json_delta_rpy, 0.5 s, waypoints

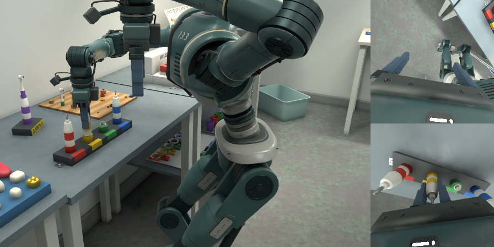R 418 -20 888, 0 0 -100, 1 -100 0, 26. L 233 345 1138, 0 0 -100, 0 -100 0, 110. Base. Camera 199 1117 1381, -7 -91 -40, -100 8 1

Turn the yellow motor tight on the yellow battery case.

{"right": {"position": {"x": -0.1, "y": 0.0, "z": -2.2}, "rotation": {"roll": 0.2, "pitch": -0.1, "yaw": -68.2}, "grip": 0.20}, "left": {"position": {"x": 0.2, "y": 0.0, "z": 0.0}}, "base": {"forward": -0.1, "left": -0.1, "turn_left": 0.0}}
